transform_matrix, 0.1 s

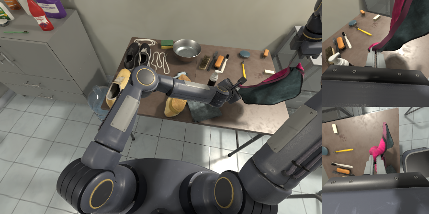R 539 -479 1074, 5 -22 -97, -99 15 -9, 6. L 555 -340 884, 62 -64 -46, -78 -54 -31, 3. Camera 42 3 1492, 52 4 -85, 8 -100 0
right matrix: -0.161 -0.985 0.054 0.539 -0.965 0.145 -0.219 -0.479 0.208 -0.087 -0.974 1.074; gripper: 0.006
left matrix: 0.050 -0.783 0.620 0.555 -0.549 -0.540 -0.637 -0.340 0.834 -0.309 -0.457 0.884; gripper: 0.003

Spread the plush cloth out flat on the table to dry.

right matrix: 0.010 -0.996 0.089 0.549 -0.968 -0.032 -0.249 -0.500 0.250 -0.084 -0.964 1.062; gripper: 0.005
left matrix: -0.008 -0.792 0.610 0.566 -0.583 -0.493 -0.646 -0.343 0.813 -0.361 -0.458 0.889; gripper: 0.004
